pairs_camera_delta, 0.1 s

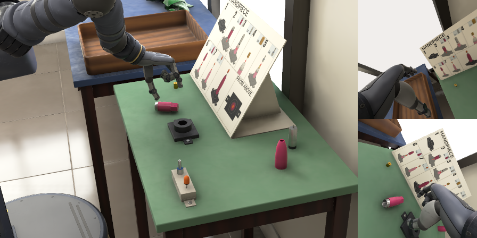R -31 -85 1591, 34 89 29, 80 -44 40, 44, tips 15 6 124, 15 88 126, 6 44 74, -10 40 66, -22 39 59. L -95 -424 1692, 6 86 51, -92 24 -31, 96, tips 15 12 123, 21 -106 124, 4 -106 125, -13 -107 122, -28 -104 102. Base. Camera 822, -6 -86 -51

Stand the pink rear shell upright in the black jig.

R: position x=-6 y=-3 z=+12 rotation rx=-3.0 ry=-6.9 rz=-5.8 grip=+1 thumb thumb_x=+0 thumb_y=+0 thumb_z=+0 index index_x=+0 index_y=+0 index_z=+0 middle middle_x=+0 middle_y=+0 middle_z=-1 ring ring_x=+0 ring_y=+0 ring_z=+0 little little_x=+0 little_y=+0 little_z=+0 | L: position x=+0 y=+0 z=+0 | base forward=+0 left=+0 turn_left=+0.0
